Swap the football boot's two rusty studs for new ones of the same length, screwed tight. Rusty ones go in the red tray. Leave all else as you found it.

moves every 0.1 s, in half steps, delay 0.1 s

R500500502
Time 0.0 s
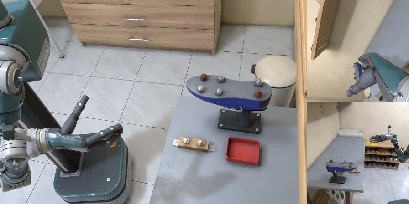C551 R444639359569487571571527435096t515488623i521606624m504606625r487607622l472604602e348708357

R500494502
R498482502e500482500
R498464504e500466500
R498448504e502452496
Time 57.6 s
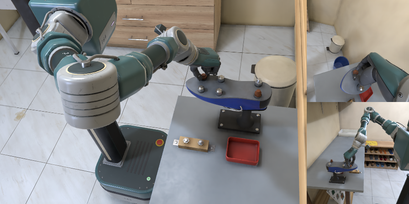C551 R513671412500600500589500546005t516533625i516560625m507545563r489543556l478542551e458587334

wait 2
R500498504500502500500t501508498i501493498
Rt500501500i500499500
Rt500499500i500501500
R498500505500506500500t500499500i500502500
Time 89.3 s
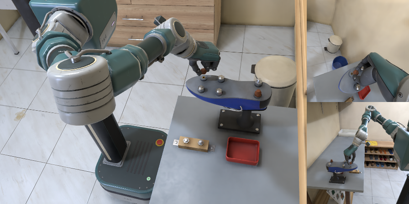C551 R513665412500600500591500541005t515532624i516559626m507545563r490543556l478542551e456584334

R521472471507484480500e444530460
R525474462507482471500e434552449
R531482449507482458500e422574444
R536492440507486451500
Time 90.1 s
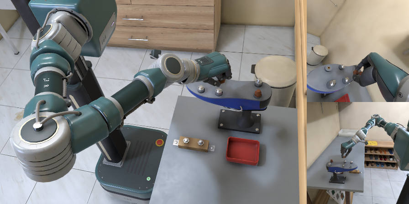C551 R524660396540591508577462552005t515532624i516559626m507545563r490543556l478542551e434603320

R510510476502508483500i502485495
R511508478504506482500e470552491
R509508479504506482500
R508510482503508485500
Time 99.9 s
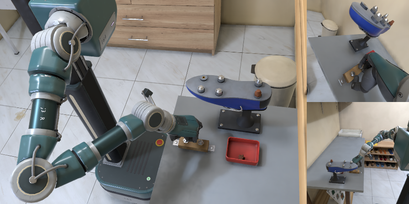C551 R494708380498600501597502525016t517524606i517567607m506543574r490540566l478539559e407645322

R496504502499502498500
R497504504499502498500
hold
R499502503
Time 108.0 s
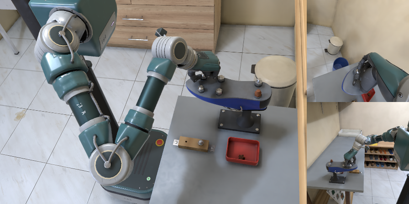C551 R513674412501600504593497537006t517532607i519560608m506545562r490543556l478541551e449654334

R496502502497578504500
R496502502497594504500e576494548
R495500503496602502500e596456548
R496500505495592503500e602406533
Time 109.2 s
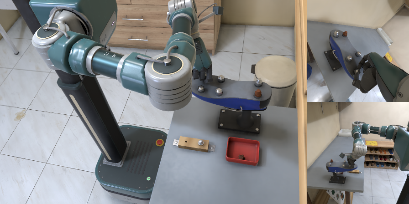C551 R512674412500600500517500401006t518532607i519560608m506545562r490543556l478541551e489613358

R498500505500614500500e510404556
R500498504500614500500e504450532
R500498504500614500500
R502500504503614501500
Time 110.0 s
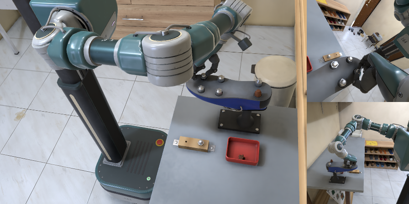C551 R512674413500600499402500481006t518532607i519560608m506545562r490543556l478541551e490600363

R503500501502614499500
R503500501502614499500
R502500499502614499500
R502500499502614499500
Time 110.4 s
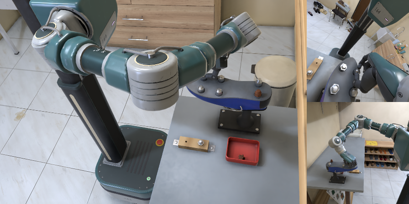C551 R513674413500600499416500555006t518532607i519560608m506545562r490543556l478541551e483602351

R502500499502614499500
R502500499502612499500
R501500497502606499500
R499500498502588499500
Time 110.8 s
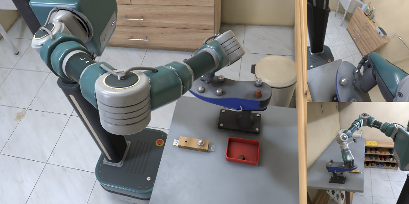C551 R513674413500600499478500598006t518532607i519560608m506545562r490543556l478541551e469600337

R499500498502562499500
R498498501500532500500
R498498501499512498500
hold
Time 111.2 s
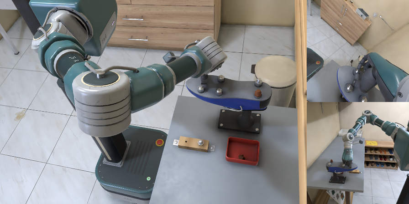C551 R513674413499600500515500599006t518532607i519560608m506545562r490543556l478541551e462594334

hold
R498500501500500500500t500504498i500493497
Rt500502499i500497499
R498500501500502500500t500499500i501500500
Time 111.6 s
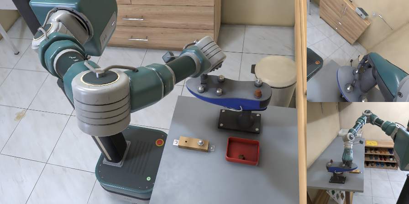C551 R513674413500600500515500599006t518532607i518560608m506545562r490543556l478541551e461593334

R498498501i501501500
R498484501t500498500i500502500
R499466503500498500500t500497500i500502500
R499454503t499495500i499505499m500500501r500500501
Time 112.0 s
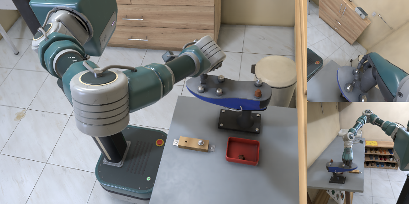C551 R513672412500600500516500599008t518530607i519562608m506545562r490543556l478541551e461593333

R497456504t499495500i499507499m500499505r500499502l500499504
R497470504m500499506r500498506l500499503
Ri499503500m500500507r500499504l501498506
Rm500500506r500497504l501499504
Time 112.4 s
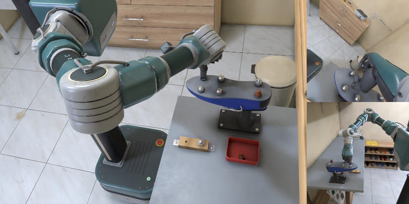C551 R513665412500600500516500599016t517525607i518569607m506544567r490541559l478540554e459590333

Rm500500505r500498504l500500503
Rm500500504l500500502
Rt500499501i500501502m500500502
Rt500494508i498508510
Rt500482517i497522517r500500501
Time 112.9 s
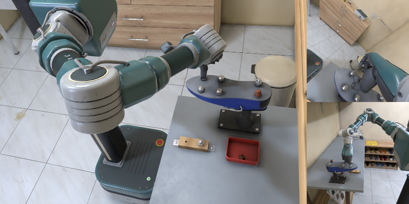C551 R513665412500600500516500599017t517525607i517570608m506544574r490539564l478540558e459590333

Rt499470516i498529514r500501501
Rt501471508i500524506l500500501
Rt498480500i501515499r500501501
hold
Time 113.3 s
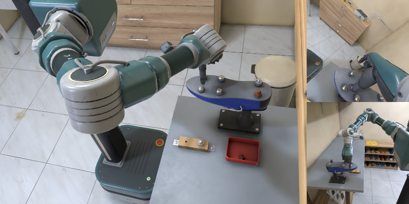C551 R513665412500600500516500599060t517497625i514599625m506544574r490540565l479539559e459590333

hold
hold
hold
R499500503500476500500t500508501i500491502
R499500503499450498500t500513501i500486502
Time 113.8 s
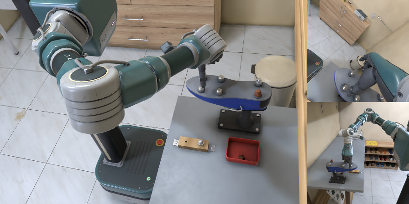C551 R513665412500600500516500599071t515488623i515606624m506544574r490540566l478539560e459590333

R499500503498418501500t500516501i500484501
R499500503498396501500t500513500i500488500
R499500503498384501500t500513500i500489500
R499500503500380500500t500514500i500488500e578518569
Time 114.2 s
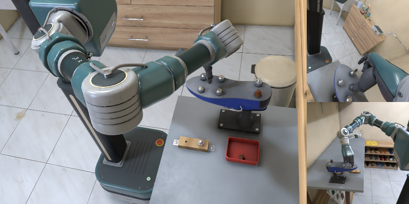C551 R513665412500600499467501594047t515504624i515589625m506544574r490540566l478539560e468597337

R496498502498380501500t500514500i500488500
R496498502498380501500t500511500i500488500
R497498504498382501500t500509500i500493500
R499500503498382501500t500506500i500495500e549496574
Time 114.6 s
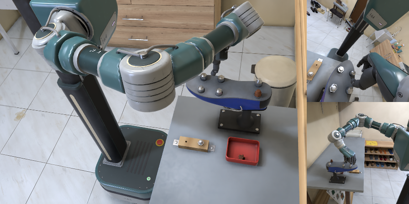C551 R513665412501600500408501540024t515520624i515575625m506544574r490540566l478539560e482599350

R499500503496380500500t500502500i500496500e537464578
R498500501496380500500t500499500i500498500e523436576
R496498502497380499500t500504499i500493499m500500499r500500499l501500499
R498498501497382499500t500502500i500499500m500500501r500500501l501500500e505464538
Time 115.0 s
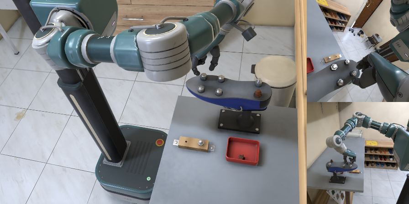C551 R513665412500600501408500460017t515524624i515569626m506544574r490540566l478539560e489593364

R498498501498382501500t500503499i500496499m499500500r499500500
R500498500497382499500t500499500i500502500m500500501r500500501
R497500504498380501500
R497500504500382500500e480474479
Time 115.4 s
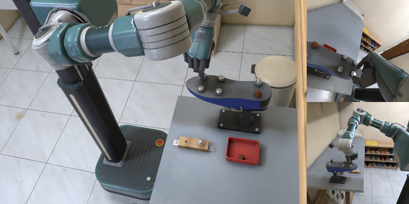C551 R513665412500600500466500406013t515527624i515566625m506543574r490540566l479539560e489588369

R497500504500382500500
R498498501499382498500
R498500501498382501500
R499498503500382500500
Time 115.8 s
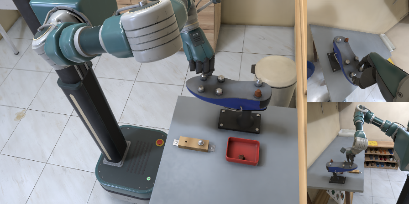C551 R513665412500600500546500411015t515526624i515568625m506544574r490540566l479539560e484583362

R497498504500382500500
R496500502500382500500
R496506502500382500500
R499514503500386500500
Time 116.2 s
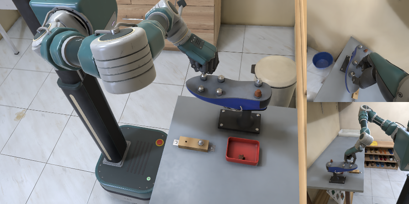C551 R513665412499600499596500473015t515526624i515568625m506544574r490540566l479539560e470584345

R501518502502404499500
R501518502502428499500e456514465
R501518502502460499500e478506485
R501516502
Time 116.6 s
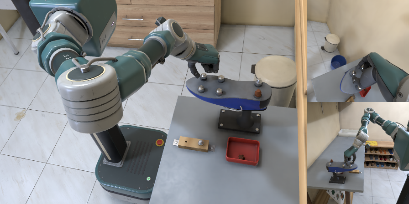C551 R513668412500600499592500539015t515526624i515568625m506544574r490540566l479539560e458589333

R499514503
R499508503
hold
hold
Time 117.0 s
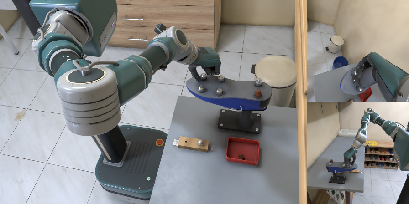C551 R513671412501600499589500545015t515526624i515568625m506544574r490540566l479539560e457590332

hold
R496500502500514500500t500504500i500496500
R496498502500524500500
R497498504500522500500
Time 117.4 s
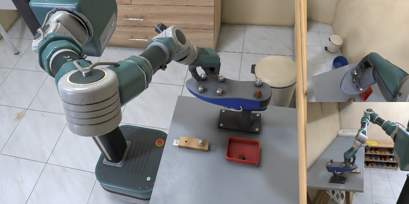C551 R513671412500600500592500540013t515527624i515566625m506544574r490540566l479539560e458591332

Rt500503500i500496500
Rt500503500i500496500
R496500502500504500500
R496500502500524500500t500498500i500496500
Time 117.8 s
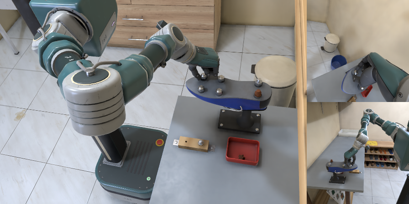C551 R513671412500600500594500533007t515530624i515562625m506544574r490540566l479539560e459591333

R497500504500550500500t500501499i500497499
R499500503500580500500t500507498i501492497m500500498r500500498l500500498e560500543
R498500501500602500500t501513497i502487496m500500497r500500497l500500497
R496500502500612500500t501513497i502487496
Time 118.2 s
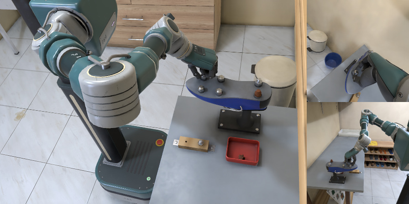C551 R513671412500600500600500494006t515531623i516561625m506544574r490540565l479539559e465592337

R496500502499616498500m500500497r500500497l501500497e585504590
R498500501497616499500i502487495m500500497r500500497
R497500504498616501500m500500497l501500498e561488592
R497500504501616502500t501513496i502488496m500500497r500500497l500500498e543466593
